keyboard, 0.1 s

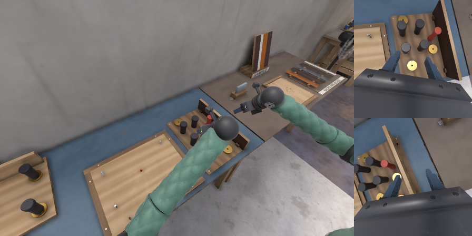R 365 609 630, -21 85 49, 92 0 38, 65. L 157 610 484, -13 81 58, 98 0 22, 65. Base. Camera 795, 2 74 68, 100 -3 0

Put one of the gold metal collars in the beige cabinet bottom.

L> d8 f13 w1 k1 q1
